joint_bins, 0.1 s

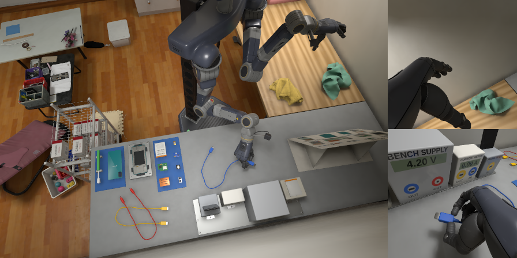R joints 38 9 -34 108 -32 -89 92, 463 -365 65, 46 -2 -89, -5 -100 0, 5, tips 18 32 106, 19 60 108, 7 45 63, -10 43 56, -22 42 50. L joints -54 69 25 109 -90 -90 4, 472 198 426, 36 35 -87, -61 -61 -50, 96, tips 15 12 123, 21 -106 124, 4 -106 125, -13 -107 122, -28 -104 102. Torso joints 575. Base. Camera 412 -768 1157, -24 33 -91, 82 57 -1

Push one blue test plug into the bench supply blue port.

118 139 128 116 126 115 147 0 128 128 128 128 127 127 128 128 128 128 128 128 128 128 128 128 128 128 128 128 128 128 255 128 128 128 128 128 128 128 128 128 128 128 128 128 128 128 128 128 128 128
